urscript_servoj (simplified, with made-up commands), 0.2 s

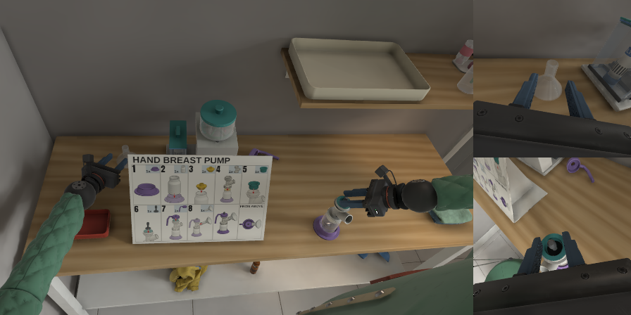R joints -2 87 -51 131 -1 -16 -121, 461 -377 191, 55 45 -70, 63 -78 -1, 34. L joints 26 36 -45 73 130 -14 91, 900 251 74, 75 -59 -29, -61 -79 0, 46. Torso joints 907. Base. Camera 117 240 1014, 55 -33 -77, -37 -92 12
right: servoj([-0.0288, 1.5250, -0.8824, 2.2832, -0.0099, -0.2776, -2.1065])
right: rq_move(177)
left: servoj([0.4555, 0.6273, -0.7927, 1.2781, 2.2724, -0.2413, 1.5853])
left: rq_move(148)
set_torso([0.907])
set_base([0.000, 0.000, 0.0000])

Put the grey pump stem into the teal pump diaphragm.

right: servoj([-0.0280, 1.5286, -0.8847, 2.2865, -0.0082, -0.2805, -2.1075])
right: rq_move(163)
left: servoj([0.4529, 0.6284, -0.7903, 1.2807, 2.2730, -0.2417, 1.5840])
set_base([0.000, 0.000, -0.0006])
